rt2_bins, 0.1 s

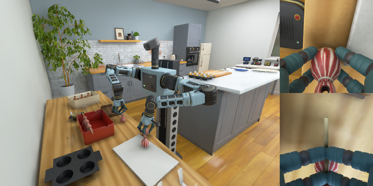R 406 14 51, -1 3 -100, -98 -21 0, 0, tips 19 -6 109, 19 6 109, -19 6 109, -19 -6 109. L 350 276 30, 4 -24 -97, 99 17 -1, 23, tips 19 20 130, 19 -20 131, -19 -22 131, -19 20 130. Base. Camera 773 888 540, -51 -80 -32, -84 54 -2

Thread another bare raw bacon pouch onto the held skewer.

0 128 128 128 128 128 128 255 128 128 128 128 128 128 128 128 128 128 128 128 130 120 128 128 128 128 236 128 128 128 128 128 128 128 128 128 128 128 128 128 128 128
